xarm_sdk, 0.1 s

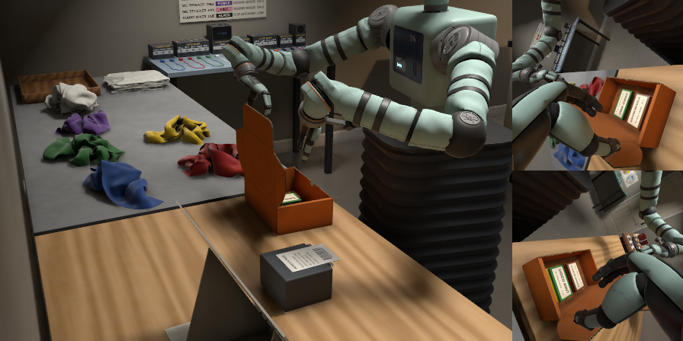R 487 -85 231, 16 20 -97, -55 83 8, 47, tips 13 10 104, 18 69 105, 3 69 106. L 436 248 233, 22 -12 -97, 23 97 -7, 46, tips 13 -11 105, 18 -69 105, 3 -70 105. Base. Camera 768 1468 686, -16 -92 -37, -98 18 -2
right.set_servo_cartesian([487.2, -85.2, 230.7, 175.3, 13.7, -147.7])
right.set_gripper_position(497)
right.move_thumb(12.7, 9.5, 104.4)
right.move_index(17.9, 69.3, 105.3)
right.move_middle(3.3, 69.2, 105.5)
left.set_servo_cartesian([436.4, 248.0, 233.1, -175.6, 13.8, 168.0])
left.set_gripper_position(481)
left.move_thumb(12.9, -11.5, 104.6)
left.move_index(17.6, -69.4, 105.5)
left.move_middle(3.2, -69.9, 104.8)
base.move(0.0, 0.0, 0.0)

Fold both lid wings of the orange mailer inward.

right.set_servo_cartesian([517.7, -54.6, 237.1, 177.2, 13.1, -141.0])
right.set_gripper_position(500)
right.move_thumb(12.8, 9.5, 104.3)
right.move_middle(3.3, 68.8, 105.5)
left.set_servo_cartesian([469.8, 233.4, 237.0, -177.2, 13.2, 161.3])
left.set_gripper_position(499)
left.move_thumb(12.9, -8.8, 104.6)
left.move_index(17.6, -69.7, 105.0)
left.move_middle(3.2, -69.4, 105.8)
